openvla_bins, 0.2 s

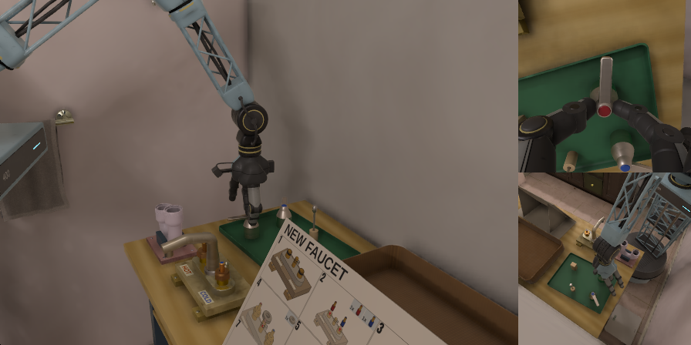R -23 115 1309, 1 93 37, -24 -35 91, 18, tips 0 -22 175, 30 115 165, 0 19 177, -30 114 166. Camera 1453, -1 -93 -36

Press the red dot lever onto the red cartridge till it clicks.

127 110 120 128 135 131 5 128 128 128 128 124 130 128 128 128 128 125 130
